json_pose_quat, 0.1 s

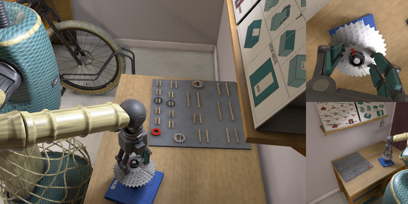R 610 -341 153, 0 -1 -100, 74 68 -1, 73. Camera 766 -997 1044, -10 73 -67, 99 15 1
{"arm": {"position": [0.610, -0.341, 0.153], "rotation": [0.000, 0.401, 0.916, -0.004], "gripper": 0.073}}

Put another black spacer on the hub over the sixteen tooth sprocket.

{"arm": {"position": [0.610, -0.341, 0.159]}}
